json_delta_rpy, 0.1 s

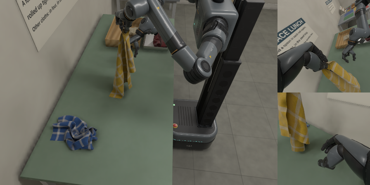R 521 68 144, -3 43 -90, 96 25 9, 34, tips 17 22 123, 26 72 125, 6 72 125, -13 40 67. L 529 229 427, 13 -17 -98, -55 81 -21, 0, tips 16 -37 125, 24 -52 125, 6 -51 126, -14 -43 56. Base. Camera 391 1151 963, 5 -68 -73, -100 -8 1

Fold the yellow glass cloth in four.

{"right": {"grip": 0.36}}
